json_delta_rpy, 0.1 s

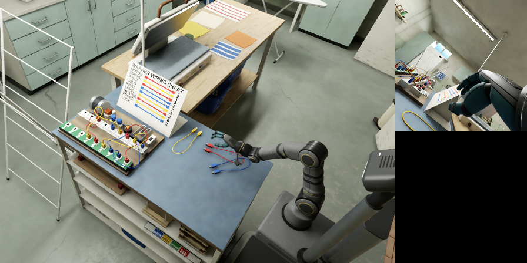R 579 7 1083, 78 15 -61, 62 1 79, 30, tips 13 18 104, 18 61 105, 3 61 105. Base. Camera 175 876 2156, 35 -59 -73, -78 -61 12

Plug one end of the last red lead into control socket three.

{"base": {"forward": 3.2, "left": -3.3, "turn_left": 0.6}}
